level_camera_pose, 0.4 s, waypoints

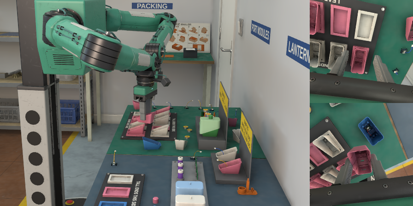R -31 466 1498, 0 100 1, -41 1 -91, 38. L -6 479 1850, 0 100 0, 6 0 100, 53. Base. Camera 1382, 0 27 96, 100 -1 0
R492617625500600501459501409038 L499620713500600500506500600053 B500500500

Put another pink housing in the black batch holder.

R492617625500600501459501409036 B495500626
